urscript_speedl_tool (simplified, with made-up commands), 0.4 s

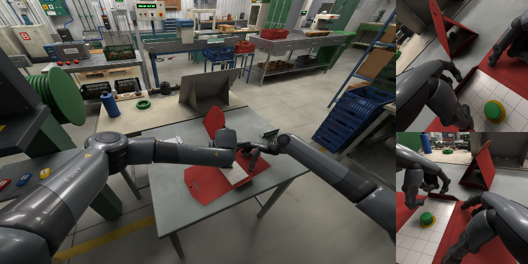R 218 566 435, -53 81 -26, -41 3 91, 72, tips 20 -15 121, 29 104 123, 6 44 74, -13 41 66. L 100 556 440, 3 99 -12, 19 -12 -97, 31, tips 17 -15 108, 27 -81 110, 6 -43 74, -13 -40 66. Base. Camera 1395, 0 66 75, 100 0 0

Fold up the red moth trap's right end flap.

right: speedl(in_tool([0.004, 0.000, -0.005, 0.00, 0.00, 0.00]), a=5)
right: rq_move(102)
right: set_thumb([-0.006, 0.004, 0.000])
right: set_index([-0.001, -0.013, 0.004])
right: set_middle([0.000, 0.000, 0.000])
right: set_ring([0.000, 0.000, 0.000])
left: speedl(in_tool([0.003, 0.012, 0.003, 0.00, 0.00, 0.00]), a=5)
left: rq_move(181)
left: set_thumb([0.000, 0.000, 0.000])
left: set_index([0.002, 0.003, -0.002])
left: set_middle([0.000, 0.000, 0.000])
left: set_ring([0.000, 0.000, 0.000])
set_base([0.000, 0.000, 0.000])
